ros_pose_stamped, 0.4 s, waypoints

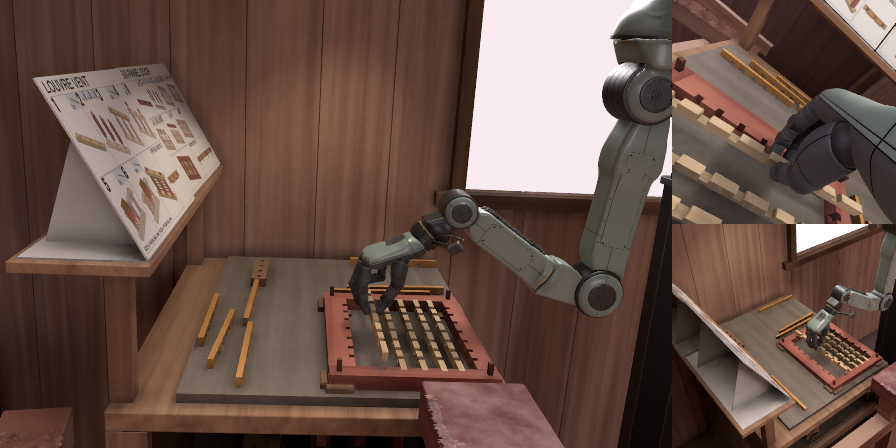R 580 10 88, 17 0 -99, 98 -3 17, 7, tips 19 43 149, 31 68 150, 9 69 150, -13 51 67. Base. Camera 764 1267 592, -8 -96 -26, -100 7 5
pose: {position: {x: 0.5797, y: 0.0097, z: 0.0881}, orientation: {x: 0.714, y: 0.695, z: 0.060, w: 0.062}}
gripper: {position: 0.0066}
thumb: {thumb_x: 0.0191, thumb_y: 0.0428, thumb_z: 0.1487}
index: {index_x: 0.0308, index_y: 0.0680, index_z: 0.1500}
middle: {middle_x: 0.0085, middle_y: 0.0688, middle_z: 0.1498}
ring: {ring_x: -0.0134, ring_y: 0.0514, ring_z: 0.0675}
base: {forward: 0.0000, left: 0.0000, turn_left: 0.000}

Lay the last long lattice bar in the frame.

pose: {position: {x: 0.5807, y: 0.0089, z: 0.0807}, orientation: {x: 0.721, y: 0.690, z: 0.051, w: 0.039}}
gripper: {position: 0.0000}
thumb: {thumb_x: 0.0203, thumb_y: 0.0534, thumb_z: 0.1456}
index: {index_x: 0.0298, index_y: 0.0627, index_z: 0.1483}
middle: {middle_x: 0.0081, middle_y: 0.0646, middle_z: 0.1481}
ring: {ring_x: -0.0133, ring_y: 0.0510, ring_z: 0.0677}
base: {forward: -0.0002, left: 0.0000, turn_left: 0.000}
